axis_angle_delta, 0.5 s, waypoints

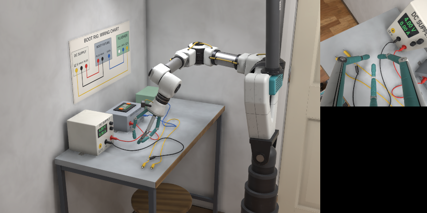R 524 145 82, 42 24 -88, 49 -87 0, 29, tips 0 -21 200, 18 10 199, -18 10 199. Base. Camera -355 1669 914, 42 -83 -36, -89 -45 -1

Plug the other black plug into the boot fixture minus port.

position: -6.3 -0.6 -1.9; rotation: -0.24 0.24 0.94 34.7; gripper: 2.9; thumb: 0.0 0.0 0.0; index: 0.1 0.0 0.0; middle: 0.0 0.0 0.1
base: 0.0 0.1 0.0
